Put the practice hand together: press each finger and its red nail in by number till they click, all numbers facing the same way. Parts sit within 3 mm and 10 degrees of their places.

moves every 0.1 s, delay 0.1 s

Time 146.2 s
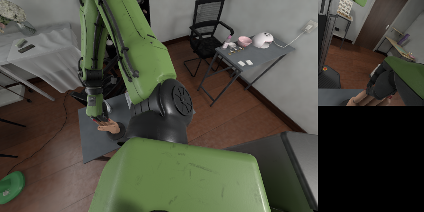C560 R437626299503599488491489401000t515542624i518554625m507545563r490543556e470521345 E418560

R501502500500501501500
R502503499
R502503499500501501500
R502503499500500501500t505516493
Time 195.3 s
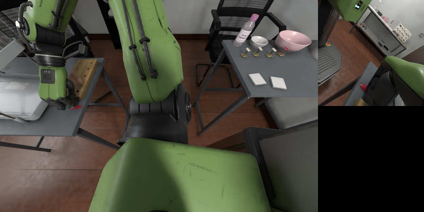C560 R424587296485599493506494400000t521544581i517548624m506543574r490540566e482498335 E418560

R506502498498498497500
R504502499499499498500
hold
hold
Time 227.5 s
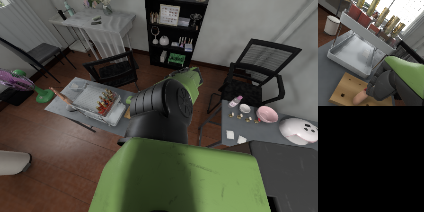C560 R452681345493600506410491544000t515541624i516552625m506545563r489543555e540595336 E418560

R500495500t502517493
R501496499
Ri501483492
R500499499500500500500i500484493
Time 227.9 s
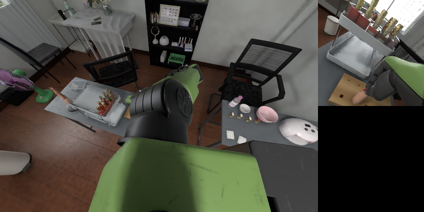C560 R452679345493600505410492544000t515541624i520552625m506545563r489543555e540593338 E418560

Rt503517493
R500500500
hold
R500499500
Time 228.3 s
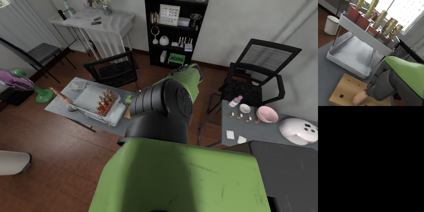C560 R452679345493600505410492544000t514541624i517552625m506545563r489543555e540593338 E418560

R500496500
R501493500500500499500
R501492500
R500491500500500499500
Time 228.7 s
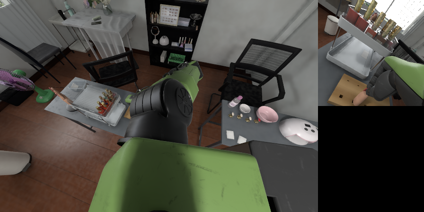C560 R452677345494600505410493544000t514541624i517552625m506545563r489543555e539591339 E418560

R500490500499500499500
R500491499
hold
R500499500
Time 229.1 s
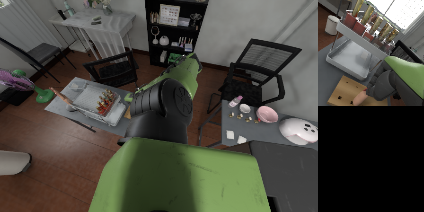C560 R452673345495600504410494543000t514541624i517552625m506545563r489543555e537584344 E418560

hold
hold
R498496496501496500500
R495491491502492499500
R493488486503487499500
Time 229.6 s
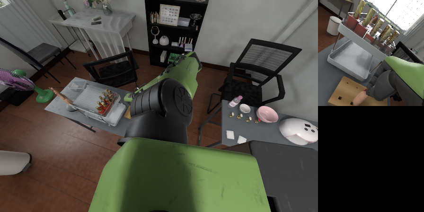C561 R452672344495600505409494540000t514541624i517552625m506545563r489543555e536583344 E418560

R493487483503484499500
R493488482502483500500
R495489481501483500500
R496491480501483500500
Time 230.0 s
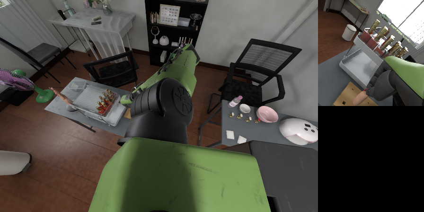C560 R449667337495600508402493518000t514541624i517552625m506545563r489543555e533578348 E418560

R497492479500482500500
R499493480499482500500
R500494479499483501500
R501495479498483501500
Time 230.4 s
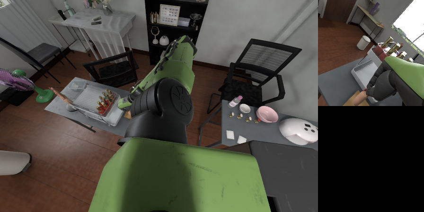C560 R448664328492600506401493491000t514541624i517552625m506545563r489543555e528572352 E418560

R503496480497483501500
R505496480496483502500
R506496480495483502500
R506496480495483502500
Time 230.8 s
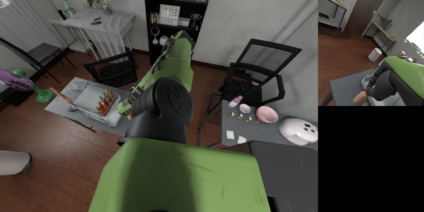C560 R449662319489599499406489467000t514541624i517552625m506545563r489543555e525568353 E418560

R507496481495484502500
R507496484495487502500
R506496489496490502500
R504497494
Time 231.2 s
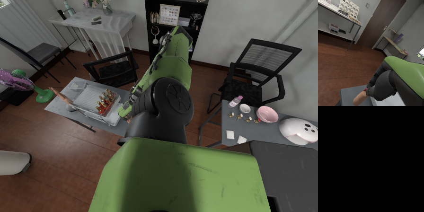C560 R452660311487599490416483448000t514541624i517552625m506545563r489543555e522565355 E418560

hold
R500500499499500500500
Ri503485493
hold
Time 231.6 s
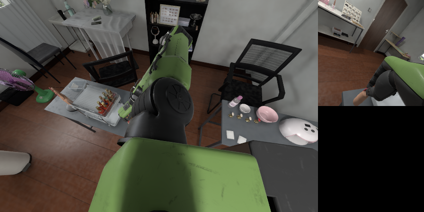C560 R453660310486598488418482446000t514541624i517552625m506545563r489543555e522564355 E418560

hold
B500500501
Rt503516494i498484493 B500500507
B500500518
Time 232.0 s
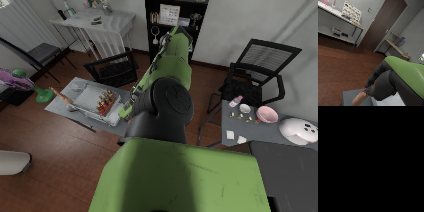C560 R452660310486598488418482446000t515542623i522552625m506545563r489543555e522564355 E418560

R499500500t504515494 B500500530
Ri497483492 B500500541
R498499499t506514494 B500500551
R499499499 B500500560
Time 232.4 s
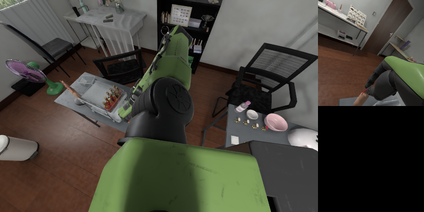C561 R452660310486598488418482446000t512542623i518552625m506545563r489543555e524564355 E418560

Rt510516494i503486494 B500500567
B500500572
B500500576
B500500578
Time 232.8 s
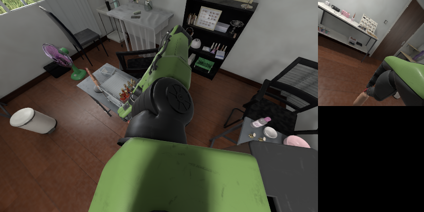C561 R452660310486598488418482446000t513542623i518552625m506545563r489543555e525564355 E418560

B500500578
B500500577
B500500574
B500500568
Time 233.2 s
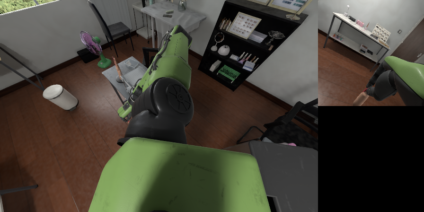C561 R452660310486598488418482446000t513542623i518552626m506545563r489543555e525564355 E418560

B500500561
Rt510516494i502484494 B500500553
B500500543
Ri500483492 B500500532
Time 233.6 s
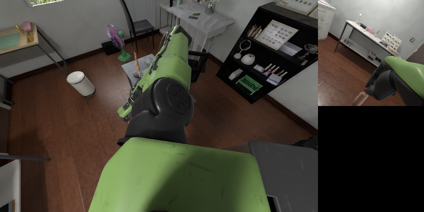C560 R452660310486598488418482446000t516543623i523552626m506545563r489543555e524564355 E418560

Rt506514494i495481490 B500500521
R501500500
Rt510515494i503485494 B504500497
B510500487
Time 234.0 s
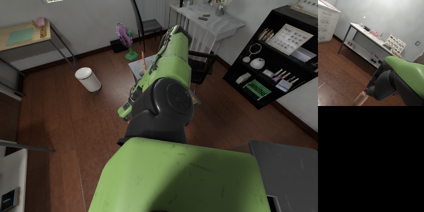C560 R452660310486598488418482446000t514541624i517552625m506545563r489543555e521564355 E418560

B518500478
R498501501t509516493i502484493 B527499470
B535499461
B541498454
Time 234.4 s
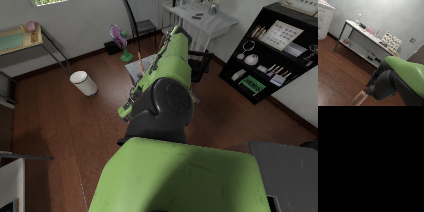C560 R452660311486598488418482446000t516542623i521553626m506545563r489543555e521564355 E418560

Rt507515494i498481492 B547498447
B554497441
R500501500 B559497435
Ri500482492 B563496430
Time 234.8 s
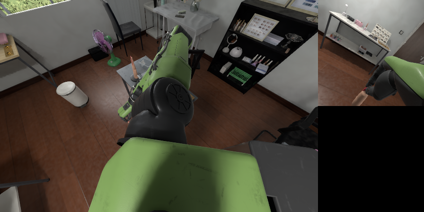C560 R452660311486598488418482446000t516542624i519553626m506545563r489543555e521564355 E418560

B566495426
B569495424
B570495424
B571495422
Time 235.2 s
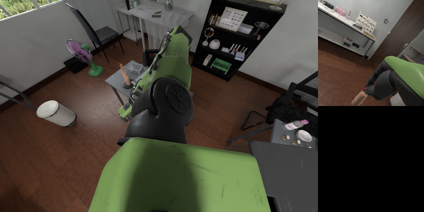C560 R452660311486598488418482446000t516542624i521552626m506545563r489543555e522564355 E418560

B571495422
B570495423
B568495425
B564495429
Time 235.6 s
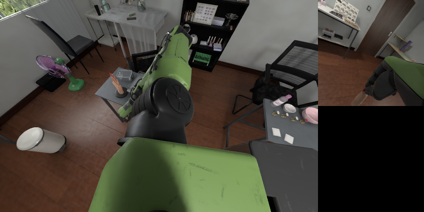C560 R453660311486598488418482446000t516542624i521552626m506545563r489543555e522564355 E418560

B561496434
B556496439
B551497445
B544497452
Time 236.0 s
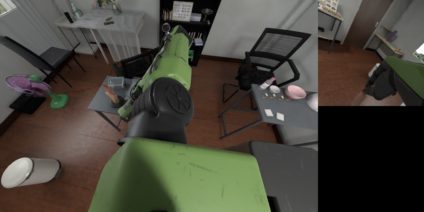C560 R453660310486598488418482446000t516542624i521552626m506545563r489543555e522564355 E418560

B537498460
R501499500 B530498468
B523498476
B515499485
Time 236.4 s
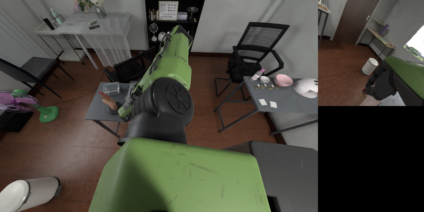C561 R453660310486598488418482446000t516542624i521552626m506545563r489543555e522564355 E418560

R500499499 B507499495
B504499504
B507499515
B514499530
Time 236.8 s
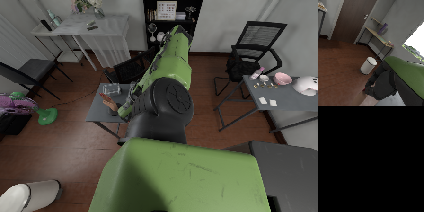C560 R452660310486598488418482446000t516542624i521552626m506545563r489543555e522564355 E418560

B521500546
B527500561
R497500499 B531501572
B534502580
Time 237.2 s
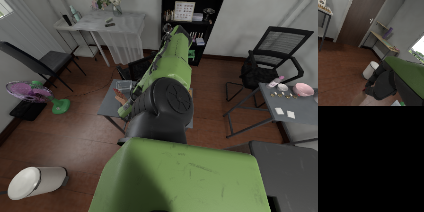C561 R452660310486598488418482446000t516542624i521552626m506545563r489543555e526564354 E418560

R499499498501499500500 B535502584
R499499499 B535503581
R500500499500500500500 B534503579
B531502571
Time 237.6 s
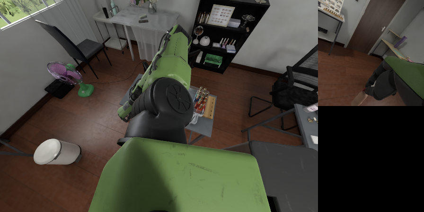C561 R452659310486598488418482445000t516542624i521552626m506545563r489543555e527564354 E418560

B527502561
B521502550
B515501535
B508501517
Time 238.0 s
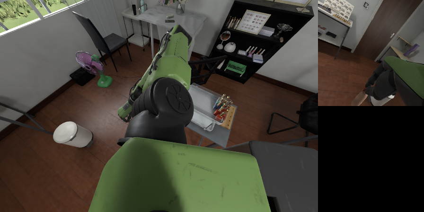C561 R453660310487598488418482446000t516542624i521552626m506545563r489543555e524564355 E418560

hold
R503500501
hold
R500500500
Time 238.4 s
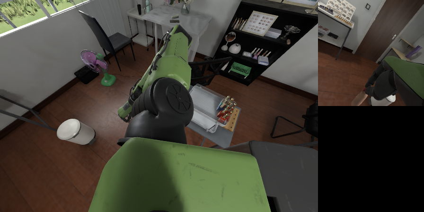C560 R452660310486598488418482446000t516542624i521552626m506545563r489543555e521564355 E418560

hold
hold
hold
R501500501 B500500500
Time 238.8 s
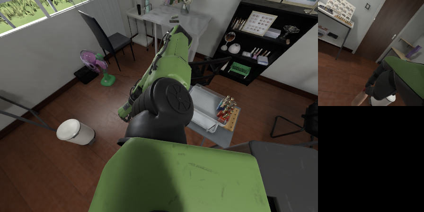C560 R452660310486598488418482446000t516542624i521552626m506545563r489543555e522564355 E418560

R500503509499500499500
R500506519497500499500
R501508530495501499500
R503508539495502498500
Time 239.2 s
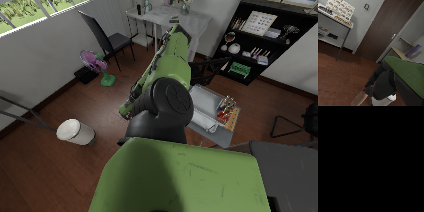C560 R453661316487598485418481446000t516542624i521552626m506545563r489543555e521564355 E418560

R505505543495502498500
R507503543495502498500
R509500542496502499500
R510498541496502499500
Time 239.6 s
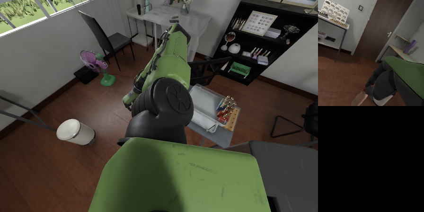C561 R455663334489597478416479450000t516542624i521552626m506545563r489543555e520563355 E418560

R512497540497503500500
R514496540498503500500
R516495539498503500500
R517494538499503500500
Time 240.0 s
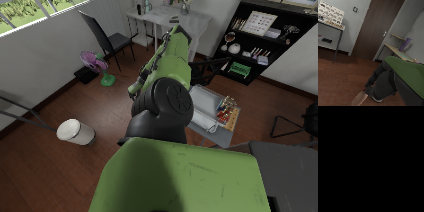C560 R461662351488596473414477455000t516542624i521552626m506545563r489543555e521564355 E418560

R518493537500503501500
R520491535500504501500
R522492534501504501500
R524492533502504501500
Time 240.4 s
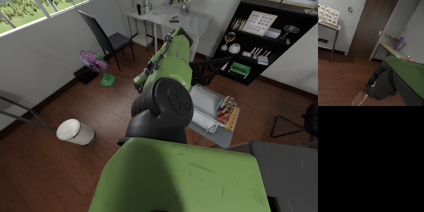C561 R469658367486595473412475459000t516542624i521552626m506545563r489543555e523566354 E418560

R526492532502505502500
R527493531503505502500
R529493530504505502500
R530494528505506501500
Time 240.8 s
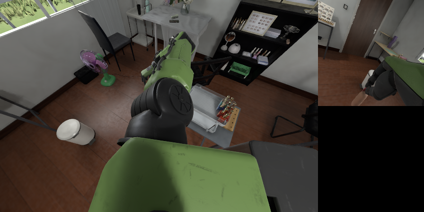C561 R480655382481596478410474464000t516542624i521552626m506545563r489543555e526569353 E418560

R532496526506506501500
R532497523506506501500
R529499517506505501500
R522501511505504500500
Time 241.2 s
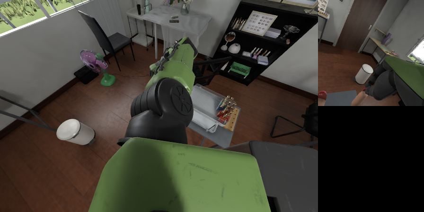C561 R494653393478597488408475471000t516542624i521552626m506545563r489543555e529573351 E418560

R511501506
hold
R500500500
hold
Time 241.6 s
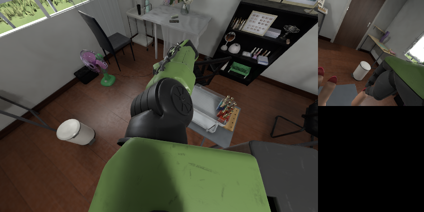C560 R498654395478597491407476472000t516542624i521552626m506545563r489543555e530574350 E418560

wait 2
R504500498499500500500
R508501495
R513503493498500501500
R516504491
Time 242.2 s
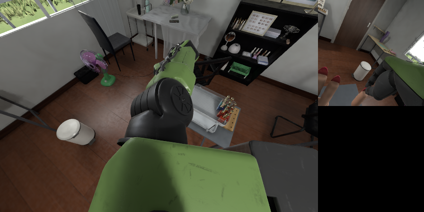C561 R500654394478597490407476472000t516542624i521552626m506545563r489543555e531575350 E418560

R516505491499499500500
R515505491499499500500
R512504492
R510504493499500500500
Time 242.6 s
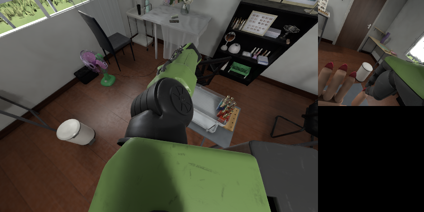C560 R507656391477597488408474472000t516542624i521552626m506545563r489543555e534577348 E418560

R507503495
R505502497
R502502498
R499502499
